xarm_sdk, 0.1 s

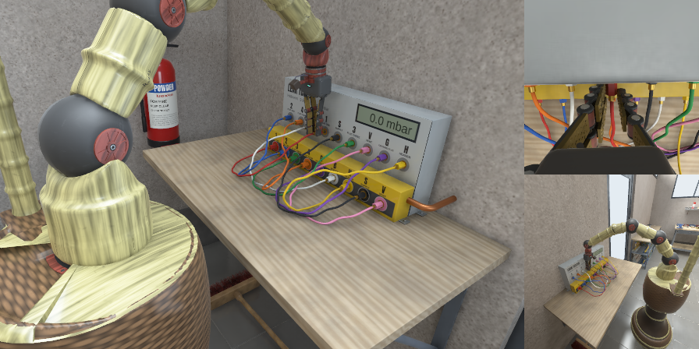R 794 80 156, 12 -3 -99, -22 -97 0, 16. Base. Camera -174 -527 527, 68 59 -43, 66 -75 4
arm.set_servo_cartesian([794.2, 80.0, 156.5, 179.8, -7.4, -12.9])
arm.set_gripper_position(106)
base.move(0.0, 0.0, 0.0)

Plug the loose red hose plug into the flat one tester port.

arm.set_servo_cartesian([802.4, 77.1, 156.7, 179.9, -7.2, -12.8])
arm.set_gripper_position(1)
base.move(-0.1, 0.0, 0.0)
